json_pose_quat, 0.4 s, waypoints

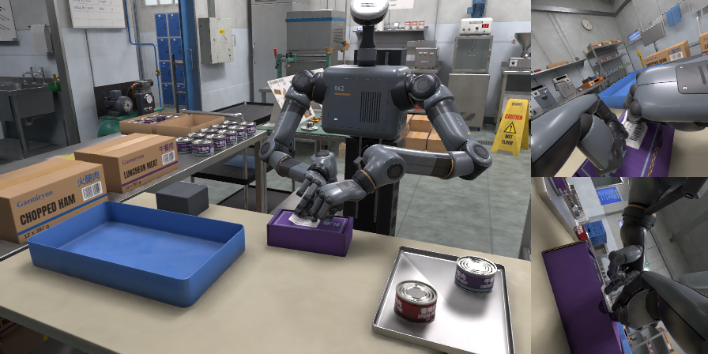R 633 39 925, 76 -21 -62, 62 54 57, 0, tips 16 43 123, 24 55 124, 6 53 125, -14 43 56. L 652 91 921, 14 -41 -90, -81 47 -34, 0, tips 24 -43 81, 24 -47 124, 6 -44 75, -13 -40 67. Base. Camera 1543 489 1371, -81 -50 -32, -52 85 -2
{"right": {"position": [0.633, 0.039, 0.925], "rotation": [0.422, 0.464, 0.770, 0.116], "gripper": 0.000, "thumb": [0.016, 0.043, 0.123], "index": [0.024, 0.055, 0.124], "middle": [0.006, 0.053, 0.125], "ring": [-0.014, 0.043, 0.056]}, "left": {"position": [0.652, 0.091, 0.921], "rotation": [0.036, 0.464, -0.858, 0.217], "gripper": 0.000, "thumb": [0.024, -0.043, 0.081], "index": [0.024, -0.047, 0.124], "middle": [0.006, -0.044, 0.075], "ring": [-0.013, -0.040, 0.067]}, "base": [0.000, 0.000, 0.000]}

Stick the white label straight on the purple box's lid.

{"right": {"position": [0.636, 0.041, 0.926], "rotation": [0.420, 0.465, 0.771, 0.116], "thumb": [0.017, 0.046, 0.123], "index": [0.024, 0.054, 0.124], "middle": [0.006, 0.052, 0.124], "ring": [-0.013, 0.043, 0.057]}, "left": {"position": [0.652, 0.091, 0.901], "rotation": [0.043, 0.467, -0.859, 0.204], "thumb": [0.025, -0.043, 0.080], "index": [0.023, -0.049, 0.125], "middle": [0.006, -0.044, 0.076]}}
